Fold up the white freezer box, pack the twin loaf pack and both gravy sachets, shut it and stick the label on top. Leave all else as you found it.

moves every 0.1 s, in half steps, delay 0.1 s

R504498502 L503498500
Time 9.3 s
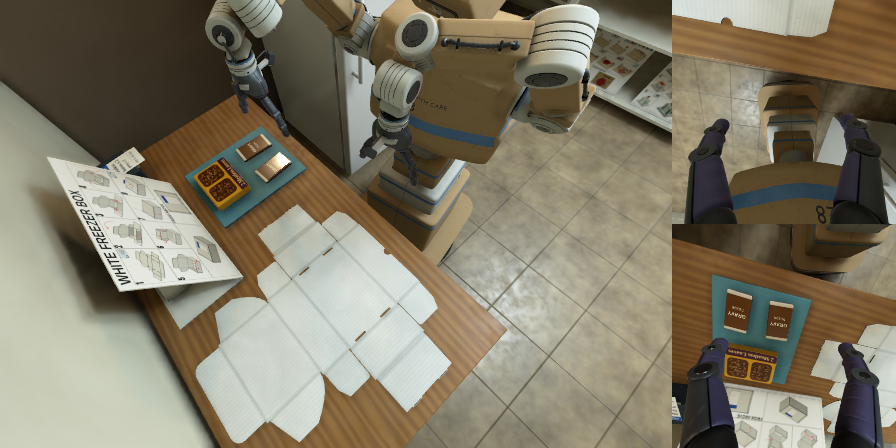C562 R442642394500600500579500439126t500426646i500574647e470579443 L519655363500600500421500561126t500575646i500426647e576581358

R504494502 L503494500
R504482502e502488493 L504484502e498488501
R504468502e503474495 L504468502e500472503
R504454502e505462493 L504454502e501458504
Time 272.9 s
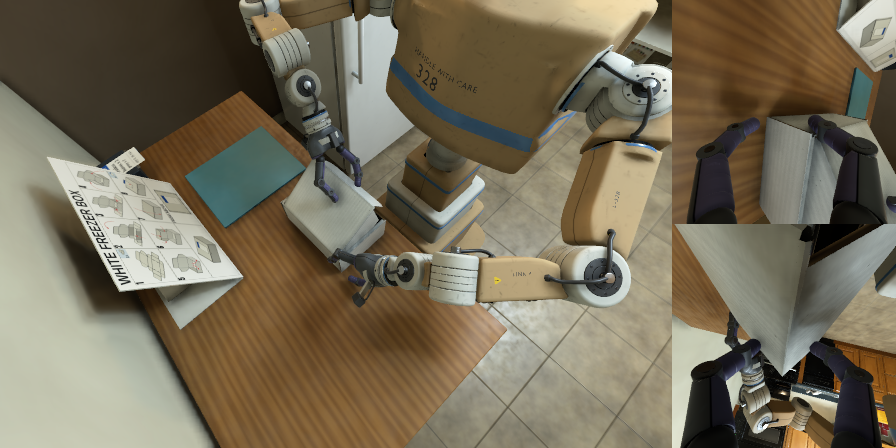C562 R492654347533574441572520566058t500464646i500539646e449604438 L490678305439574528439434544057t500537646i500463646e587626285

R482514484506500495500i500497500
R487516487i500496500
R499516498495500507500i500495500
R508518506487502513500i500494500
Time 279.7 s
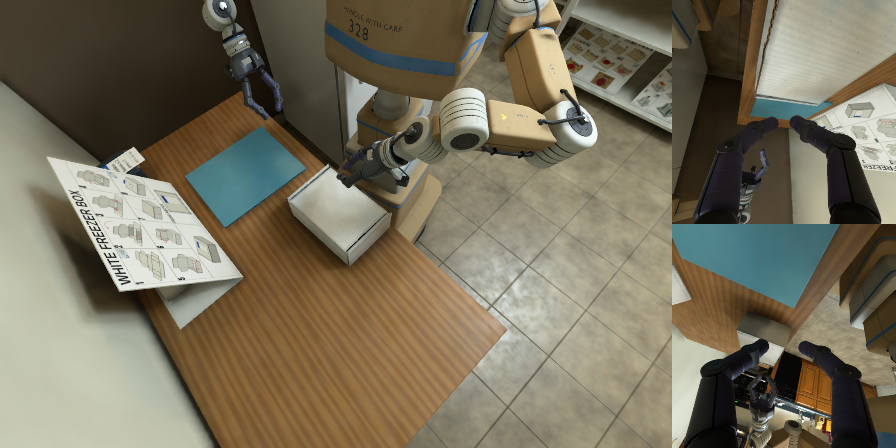C562 R444646408534582454553524581034t500474646i500525647e399595488 L492650357435571528460500409013t500515646i500486647e590613344

hold
hold
hold
hold
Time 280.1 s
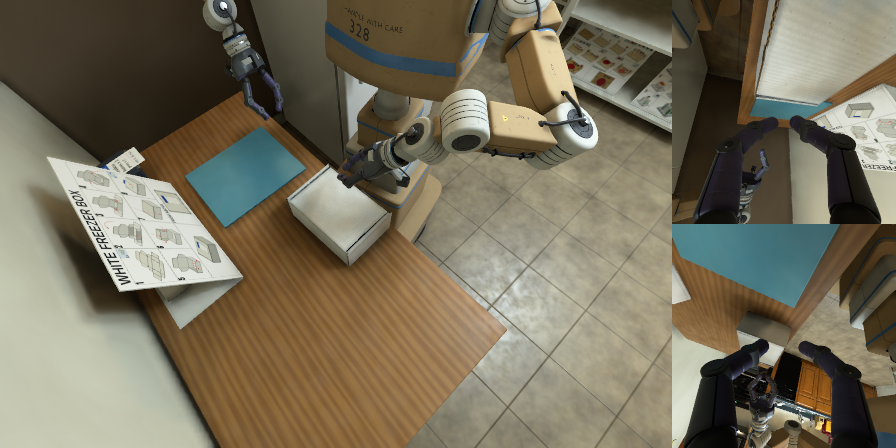C562 R444646407534582454553524581034t500474646i500525647e398595488 L493650357435571529459500409013t500515646i500486647e589613344

hold
hold
R487498506498502504500
R465498514495506509500
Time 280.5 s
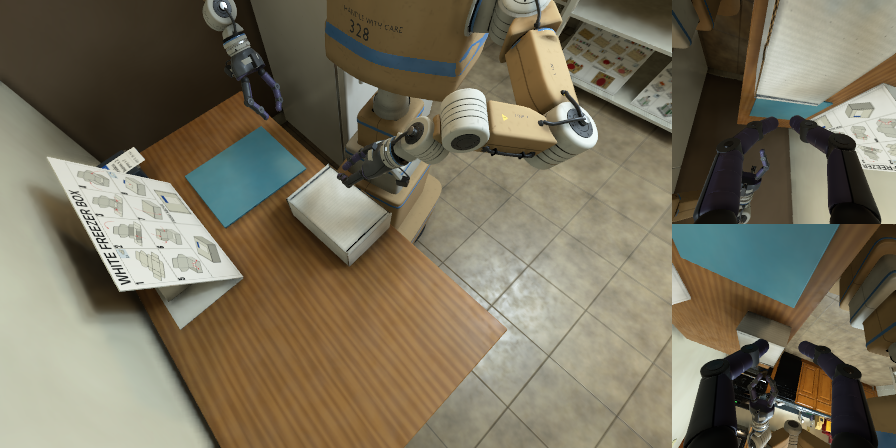C562 R444646407533582454553525581034t500474646i500525647e399595488 L493650357435571529459500409013t500515646i500486647e589613344

R433496526491510518500
R404496535486514524500
R385498540483518530500
R381500541483518532500
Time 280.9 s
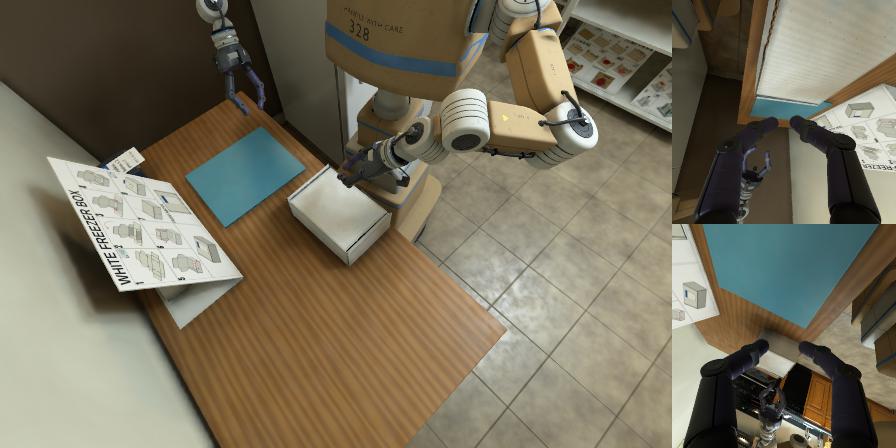C562 R428646412519582445555537575034t500474646i500525647e398596499 L493650357435571529459500409013t500515646i500486647e589613344

R375500543484520534500
R376500542484520534500
R374498542482520535500
R376498542481520534500
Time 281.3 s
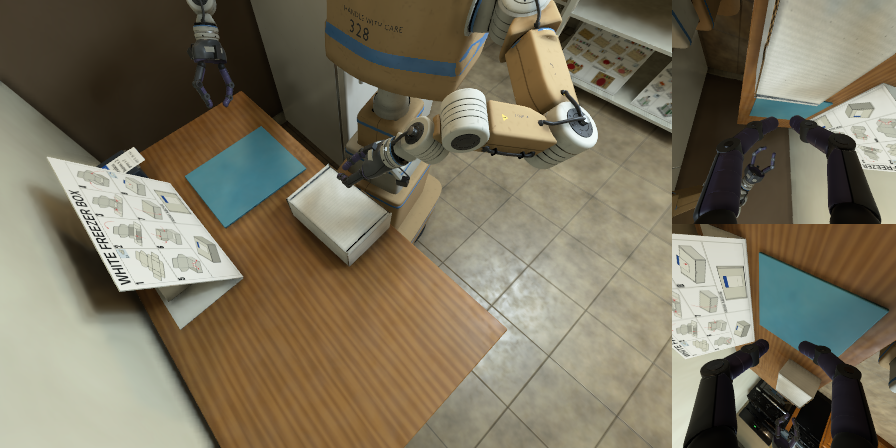C562 R401646420493576435553558562034t500474646i500525647e401598517 L493650357435571529459500409013t500515646i500486647e589613344

R376500542481520534500
R375500540483520532500
R373502534484520534500
R373506522483520532500
